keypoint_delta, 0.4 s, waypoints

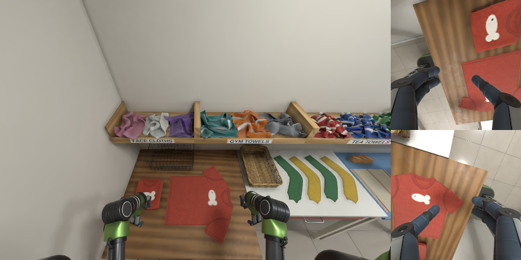R 252 788 258, 0 100 0, 34 0 -94, 60, tips 0 -39 146, 12 38 147, -12 38 147. L -248 788 253, 0 100 0, 32 0 95, 60, tips 0 39 145, 12 -38 146, -12 -38 146. Base. Head -1 43. Camera 1820, 0 68 73, 100 0 0

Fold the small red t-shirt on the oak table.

R500610500499500504502500495t500500499i500501500m500501500 L500610500502500505499500497t500501500i500500500m500500500
